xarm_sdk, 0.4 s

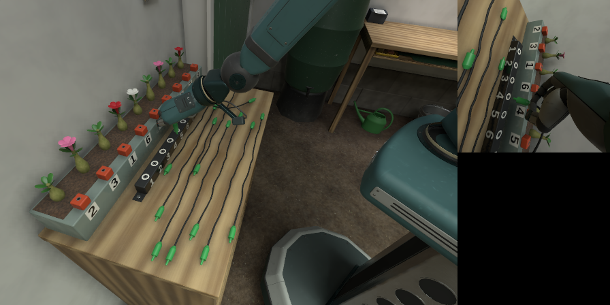R 553 374 954, 66 -12 -74, 15 99 -3, 0, tips 18 39 106, 19 52 107, 6 45 63. Base. Camera 112 580 1335, 50 -47 -72, -64 -77 6
arm.set_servo_cartesian([553.5, 374.0, 953.5, -177.8, 42.2, 173.1])
arm.set_gripper_position(0)
arm.move_thumb(18.0, 38.6, 106.1)
arm.move_index(19.2, 51.7, 107.5)
arm.move_middle(6.4, 44.6, 62.7)
base.move(0.0, 0.0, 0.0)

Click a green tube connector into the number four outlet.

arm.set_servo_cartesian([580.1, 392.4, 933.4, -175.5, 44.2, 176.5])
arm.move_thumb(19.4, 52.3, 98.1)
arm.move_index(22.1, 39.2, 99.0)
arm.move_middle(6.4, 44.7, 63.1)
base.move(-0.1, 0.0, 0.0)
